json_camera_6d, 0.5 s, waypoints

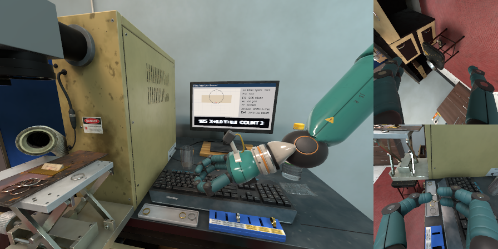R 22 134 360, -86 37 35, 26 -27 93, 10, tips 0 -15 130, 12 11 129, -12 15 131. L -252 510 -192, -42 41 81, -24 81 -54, 126, tips 0 75 145, 12 -74 147, -12 -74 147. Base. Head -36 12. Camera 1072, 0 -98 -21
{"right": {"position": [0.022, 0.134, 0.360], "rotation": [-0.436, -0.890, -0.137, 0.258, -0.269, 0.928], "gripper": 0.010, "thumb": [0.000, -0.015, 0.130], "index": [0.012, 0.011, 0.129], "middle": [-0.012, 0.015, 0.131]}, "left": {"position": [-0.252, 0.510, -0.192], "rotation": [0.874, 0.423, 0.239, -0.245, 0.809, -0.535], "gripper": 0.126, "thumb": [0.000, 0.075, 0.145], "index": [0.012, -0.074, 0.147], "middle": [-0.012, -0.074, 0.147]}, "base": [0.000, 0.000, 0.000], "head": [-0.629, 0.208]}

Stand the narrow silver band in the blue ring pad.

{"right": {"position": [0.080, 0.180, 0.352], "rotation": [-0.454, -0.794, -0.405, 0.044, -0.474, 0.880], "gripper": 0.000, "thumb": [0.000, -0.011, 0.127], "index": [0.012, 0.011, 0.129], "middle": [-0.012, 0.009, 0.128]}, "left": {"position": [-0.252, 0.510, -0.192], "rotation": [0.874, 0.423, 0.239, -0.244, 0.808, -0.535], "gripper": 0.126, "thumb": [0.000, 0.075, 0.145], "index": [0.012, -0.074, 0.147], "middle": [-0.012, -0.074, 0.147]}, "base": [0.000, 0.000, 0.000], "head": [-0.629, 0.209]}
